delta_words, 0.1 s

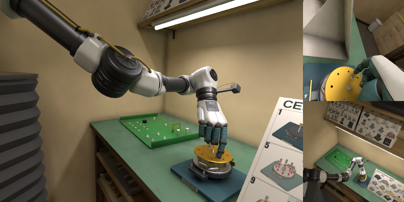R 195 223 474, 0 100 0, -1 0 -100, 50, tips 15 2 124, 15 91 125, 6 43 74, -10 40 66, -21 39 59. Base. Camera 323, 1 19 98, 100 -4 0

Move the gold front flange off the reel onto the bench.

R left 1 down 2 near 2 tipaway 0 close 7t500507500i500493500m500500500r500500500l500500500
